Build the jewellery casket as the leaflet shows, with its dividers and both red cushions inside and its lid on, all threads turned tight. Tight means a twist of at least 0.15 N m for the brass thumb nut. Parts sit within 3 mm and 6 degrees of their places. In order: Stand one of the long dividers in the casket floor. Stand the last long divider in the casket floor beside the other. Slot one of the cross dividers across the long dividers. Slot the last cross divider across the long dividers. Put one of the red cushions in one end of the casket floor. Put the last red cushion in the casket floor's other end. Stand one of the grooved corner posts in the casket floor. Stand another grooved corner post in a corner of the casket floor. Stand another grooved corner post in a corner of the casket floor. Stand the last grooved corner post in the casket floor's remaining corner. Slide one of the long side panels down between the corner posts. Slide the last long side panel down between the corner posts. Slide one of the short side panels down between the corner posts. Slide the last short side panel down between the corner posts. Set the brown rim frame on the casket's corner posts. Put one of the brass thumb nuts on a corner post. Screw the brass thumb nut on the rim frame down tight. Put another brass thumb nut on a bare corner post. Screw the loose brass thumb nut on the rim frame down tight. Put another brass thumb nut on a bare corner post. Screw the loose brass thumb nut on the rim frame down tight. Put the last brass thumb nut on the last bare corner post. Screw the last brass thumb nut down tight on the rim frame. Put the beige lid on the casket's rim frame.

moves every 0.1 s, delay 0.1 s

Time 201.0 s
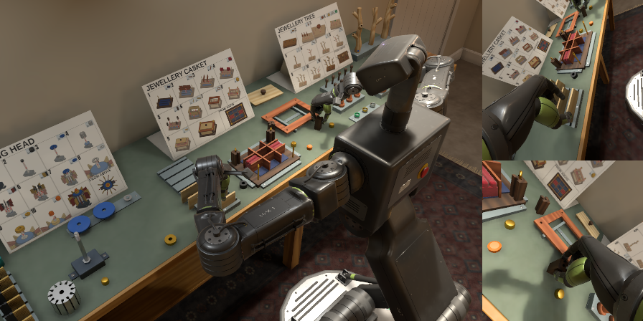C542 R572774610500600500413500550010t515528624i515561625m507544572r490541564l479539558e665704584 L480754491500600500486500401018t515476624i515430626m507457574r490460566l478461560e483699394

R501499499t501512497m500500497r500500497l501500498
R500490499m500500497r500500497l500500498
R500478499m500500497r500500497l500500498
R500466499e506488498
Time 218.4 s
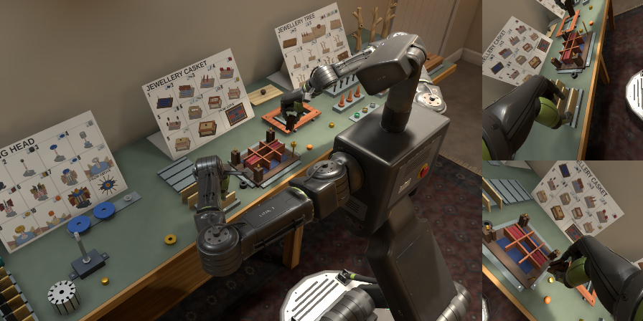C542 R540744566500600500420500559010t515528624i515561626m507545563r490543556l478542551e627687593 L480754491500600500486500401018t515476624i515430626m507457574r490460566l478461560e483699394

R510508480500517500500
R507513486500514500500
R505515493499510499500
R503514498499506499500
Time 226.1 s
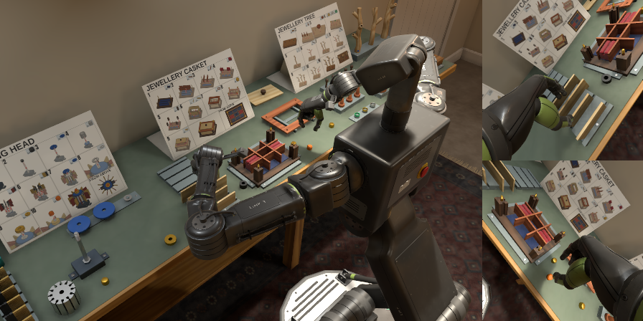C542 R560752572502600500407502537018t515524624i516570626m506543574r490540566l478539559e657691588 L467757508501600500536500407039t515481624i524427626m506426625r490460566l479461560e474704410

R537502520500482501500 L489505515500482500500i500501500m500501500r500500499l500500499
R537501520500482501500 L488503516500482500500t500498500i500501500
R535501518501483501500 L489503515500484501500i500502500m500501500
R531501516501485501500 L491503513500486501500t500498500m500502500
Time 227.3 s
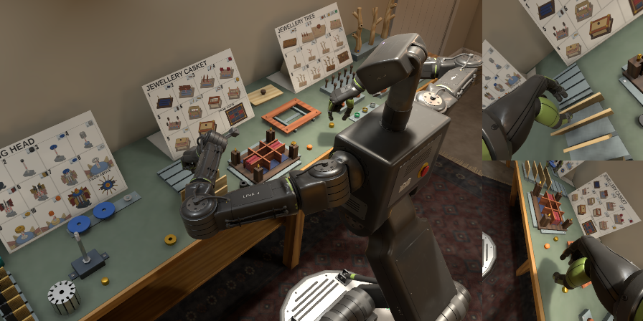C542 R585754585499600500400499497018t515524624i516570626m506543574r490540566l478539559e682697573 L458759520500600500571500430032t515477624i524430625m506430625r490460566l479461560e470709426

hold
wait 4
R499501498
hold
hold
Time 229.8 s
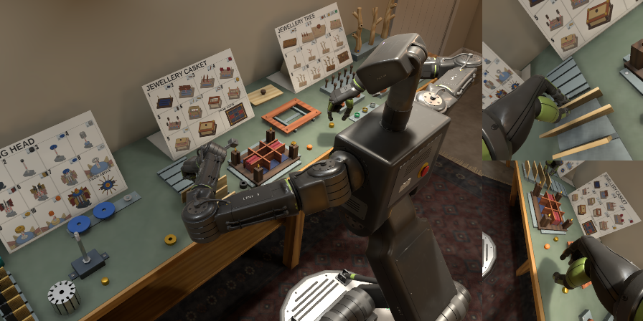C542 R584754585499600500400499497018t515524624i516570626m506543574r490540566l478539559e682697573 L457770520500600500571500430003t515466625i524449626m506446625r490459564l478461558e471712426

R501500499 L501464499
L501454500
L502449502500500499500
L507452508499500498500
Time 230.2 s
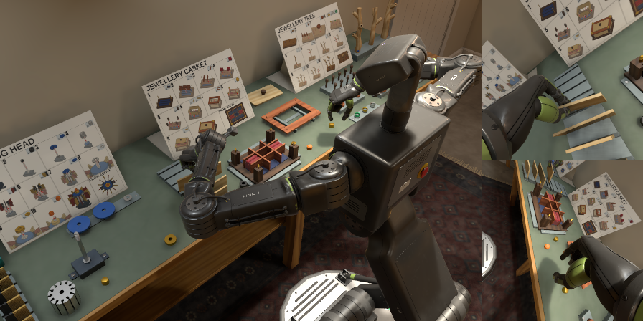C542 R585754585499600500400499497018t515524624i516570626m506543574r490540566l478539559e682697573 L457750520500600500571500430003t514466625i524450626m506445625r490459564l478461558e470706426

L519470522497500497500
L531490535496500497500
L537499541496500497500e499496554
L538500542496500496500e503496555
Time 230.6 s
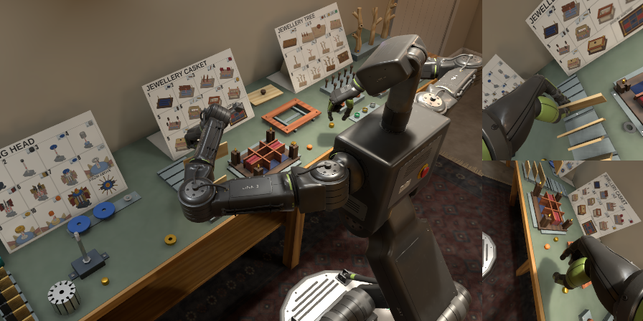C542 R584754585500600500400500497018t515524624i516570626m506543574r490540566l478539559e682697573 L469742533505600495571493430003t514466625i524450626m506445625r490459564l478461558e468703443

L538500541496500496500e507495555
L538501541496500496500
L538500541497500497500
L537500540497500497500
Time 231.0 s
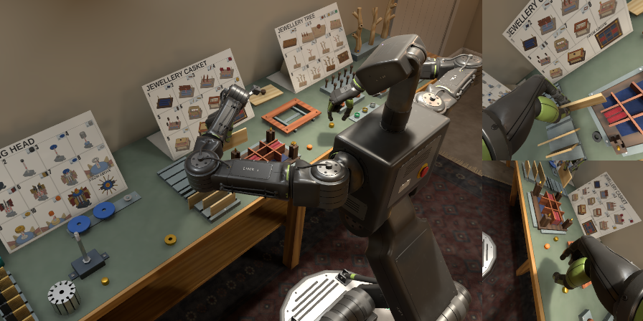C542 R585754585500600500400500497018t515524624i516570626m506543574r490540566l478539559e682697573 L483742550510599490571485431003t514466625i524450626m506445625r490459564l478461558e473702467

L536501539497500496500
L533501536497500496500
L526502528498500497500
L520505520499500498500e518497526
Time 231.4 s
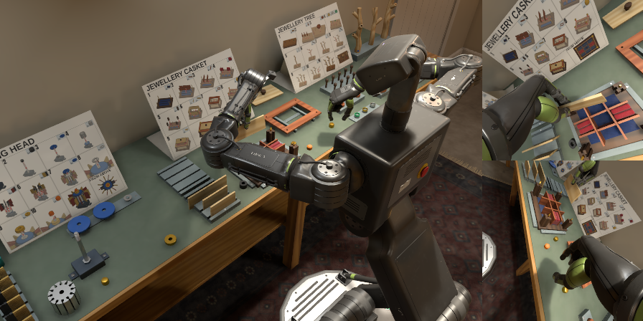C542 R585754585499600500400499497018t515524624i516570626m506543574r490540566l478539559e682697573 L499742568516597484569477432003t514466625i524450626m506445625r490459564l478461558e483702486

L511511511499500499500e511500514
L505517505499500499500t502496499i500498500m500502499r500500499e506503507
L501520500e503509503
L500516499500500499500e502508502
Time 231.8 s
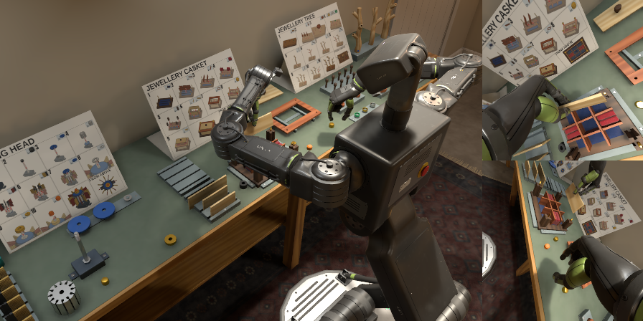C542 R585754585499600500400499497018t515524624i516570626m506543574r490540566l478539559e682697573 L503747571518597482569475432003t514466625i523450626m506445625r490459564l478461558e486704490

L500510499e501503501
hold
hold
hold
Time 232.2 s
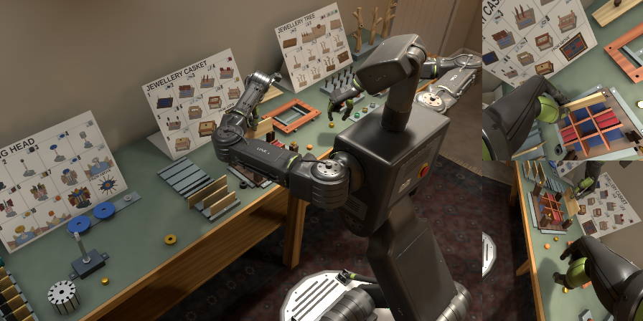C542 R585754585499600500400499497018t515524624i516570626m506543574r490540566l478539559e682697573 L503751571518597482569474432003t514466625i523450626m506445625r490459563l478461558e486705490

hold
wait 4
L499500498
L499500497
hold
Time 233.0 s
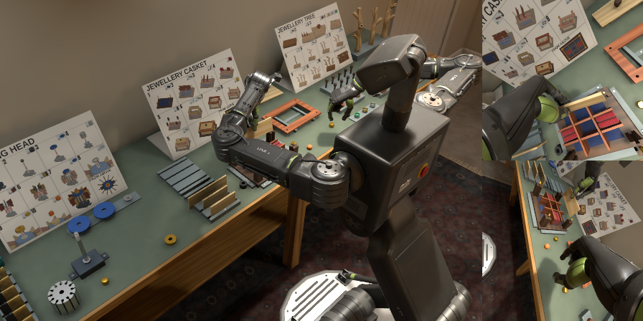C542 R585754585499600500400499497018t515524624i516570626m506543574r490540566l478539559e682697573 L502751571518597482569474432003t514466625i523450626m506445625r490459563l478461558e486705490

hold
hold
L500501500498497500500
L499501500497494501500
L499501500496493502500
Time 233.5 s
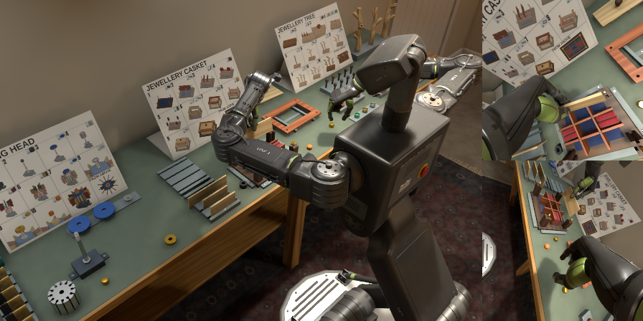C542 R585754585499600500400499497018t515524624i516570626m506543574r490540566l478539559e682697573 L502751571519596481572473436003t514466625i523450626m506445625r490459563l478461558e487705491

L498501500495492502500
L498501500495493501500
L498501499497495501500
hold
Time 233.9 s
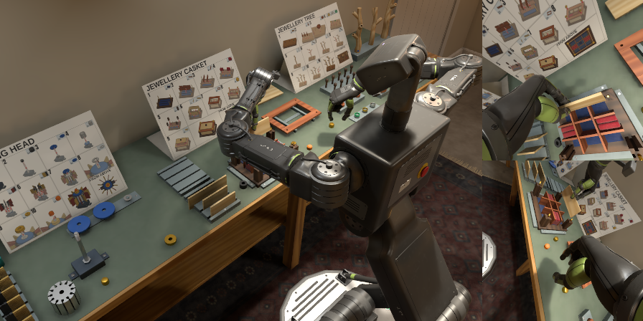C542 R585754585499600500400499497018t515524624i516570626m506543574r490540566l478539559e682697573 L502751572519595476578471444003t514466625i523450626m506445625r490459563l478461558e490704495

hold
hold
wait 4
L500502499
L500504499
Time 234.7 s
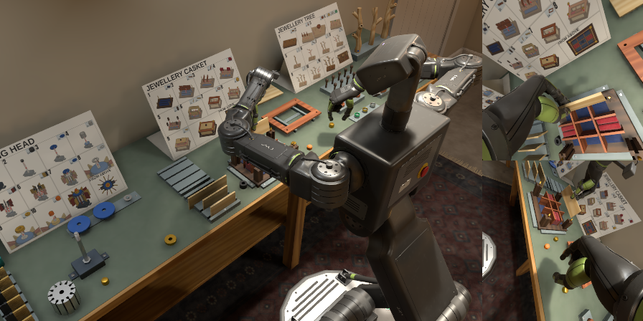C542 R585754585499600500400499497018t515524624i516570626m506543574r490540566l478539559e682697573 L501751572519595476579471445003t514466625i523450626m506445625r490459563l478461558e490704495

L500506499
L500505499
L500504499
L500503500
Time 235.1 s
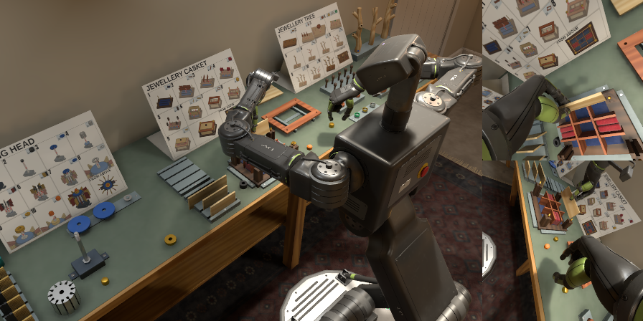C542 R585754585499600500400499497018t515524624i516570626m506543574r490540566l478539559e682697573 L501753572519595476579471445003t514466625i523450626m506445625r490459563l478461558e490705495

L500503500
hold
L500502499500499499500
L499502499501499499500
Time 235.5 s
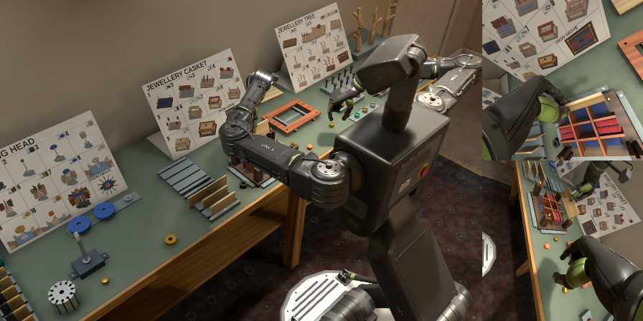C542 R585754585499600500400499497018t515524624i516570626m506543574r490540566l478539559e682697573 L501754572520595476579470446003t514466625i523450626m506445625r490459563l478461558e491705495

hold
L500501498501501500500
L500501498502501500500
L500501497503501501500
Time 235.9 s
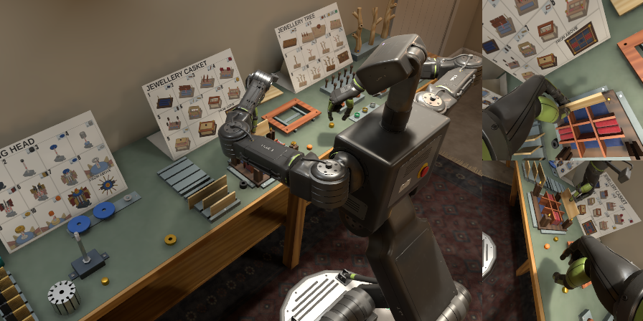C542 R585754585499600500400499497018t515524624i516570626m506543574r490540566l478539559e682697573 L501754572519596478578471445003t514466625i523450626m506445625r490459563l478461558e490706494

L501500496504501502500
L503500495506501504500
L504501494508500506500
L504502494508500507500
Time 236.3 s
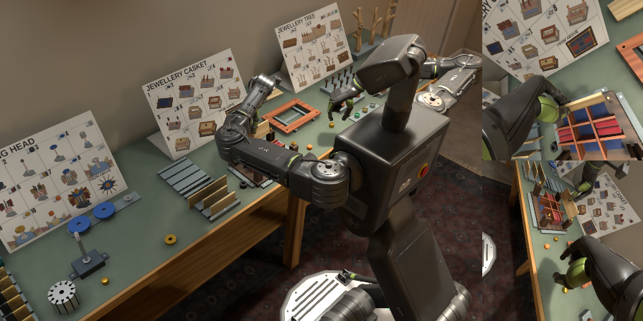C542 R585754585499600500400499497018t515524624i516570626m506543574r490540566l478539559e682697573 L502755571513598486579481442003t514466625i523450626m506446625r490459563l478461558e487707491

L504503494508500508500
L504503494507500507500
L503503496505500504500
L501503498
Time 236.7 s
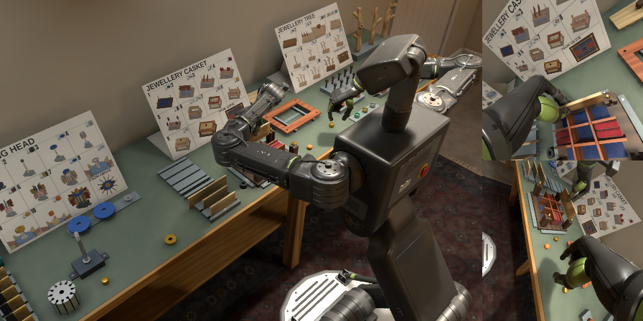C542 R585754585499600500400499497018t515524624i516570626m506543574r490540566l478539559e682697573 L503756570504600496580495441003t514466625i523450626m506446625r490459563l478461558e485708488

L500505498e499497499
L500505498
hold
L500501499
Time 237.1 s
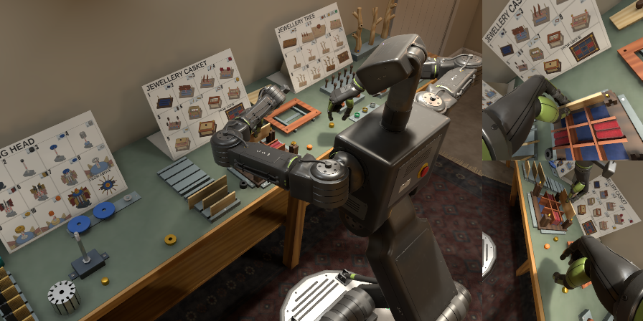C542 R585754585499600500400499497018t515524624i516570626m506543574r490540566l478539559e682697573 L503757570504600496580495441003t514466625i523450626m506446625r490459563l478461558e485708488

hold
hold
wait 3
L500509498
L500517499
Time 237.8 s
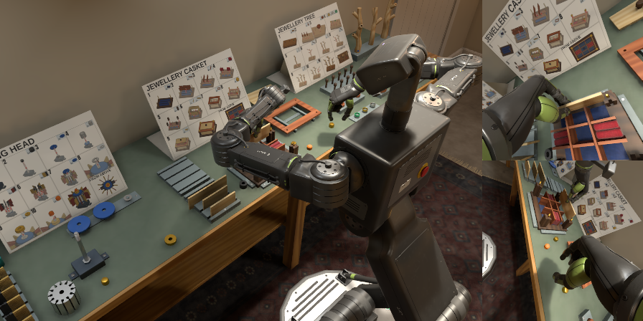C542 R585754585499600500400499497018t515524624i516570626m506543574r490540566l478539559e682697573 L503757570504600496580495441003t514466625i523450626m506446625r490459563l478461558e485709488

L499521499501500500500
L499519499
L500515498
L500511498
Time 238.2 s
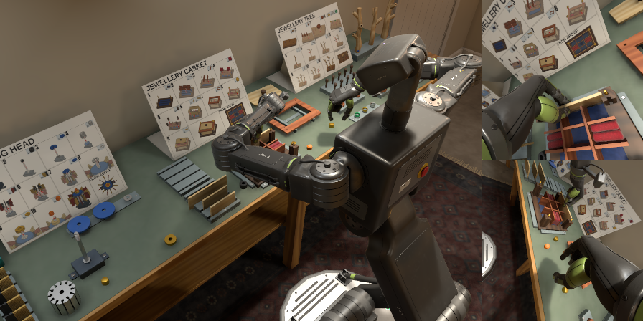C542 R585754585499600500400499497018t515524624i516570626m506543574r490540566l478539559e682697573 L503766570504600497580495441003t514466625i523450626m506446625r490459563l478461558e486713488

L500506499
hold
hold
hold
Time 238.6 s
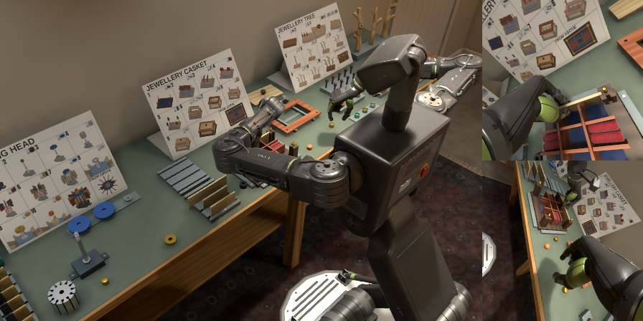C542 R585754585499600500400499497018t515524624i516570626m506543574r490540566l478539559e682697573 L503768570504600497580495441003t514466625i523450626m506446625r490459563l478461558e486714488

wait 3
L500501499500501501500
L500501499501501501500
hold
hold
